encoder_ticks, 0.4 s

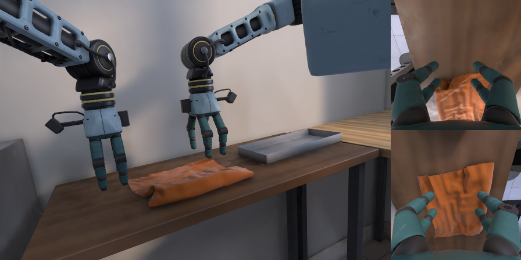R joints 99 5 -113 87 -79 69 87, 433 40 73, 0 -1 -100, -99 16 0, 76, tips 19 -46 131, 19 46 131, -19 46 131, -19 -46 131. L joints 102 61 -119 110 -91 71 42, 441 268 66, 0 0 -100, 99 -12 0, 61, tips 19 38 131, 19 -39 131, -19 -38 131, -19 38 131. Torso joints 641. Base. Camera -17 326 216, 85 -49 -18, -51 -85 -11
3174,2101,761,3034,1146,2829,3043,76,19,-46,131,19,46,131,-19,46,131,-19,-46,131,3207,2739,699,3305,1011,2852,2521,61,19,38,131,19,-39,131,-19,-38,131,-19,38,131,641,0,0,2048

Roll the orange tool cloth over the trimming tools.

3152,2023,766,3002,1138,2826,3059,94,19,-55,131,19,55,131,-19,55,131,-19,-55,131,3207,2739,699,3305,1011,2852,2521,60,19,38,131,19,-38,131,-19,-38,131,-19,39,131,641,0,0,2048
